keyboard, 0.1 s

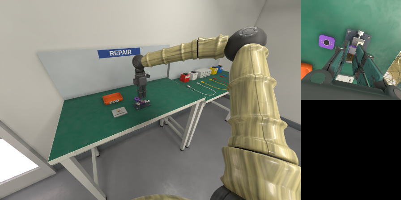R -64 377 637, 2 100 -3, 49 -3 -87, 19. Camera 1306, 0 55 83, 100 0 0

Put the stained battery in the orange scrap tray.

> a19 r1 w4 i2 e1 j1 x5
